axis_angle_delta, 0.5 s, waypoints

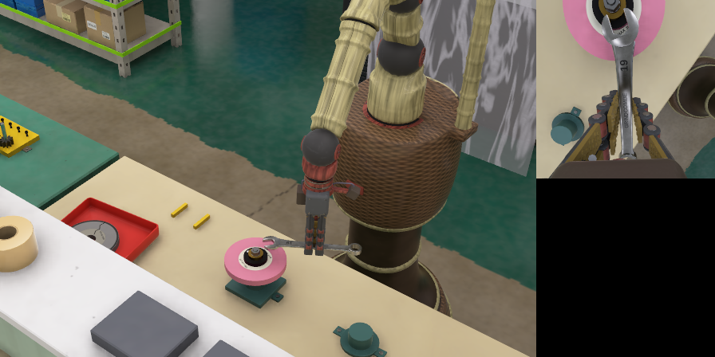R 609 175 143, 3 1 -100, -80 -60 -2, 18. Camera 1714 1014 1431, -59 -52 -62, -67 74 0

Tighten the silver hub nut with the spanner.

position: 0.0 -19.9 -1.9; rotation: 0.03 0.03 -1.00 17.6; gripper: 0.0
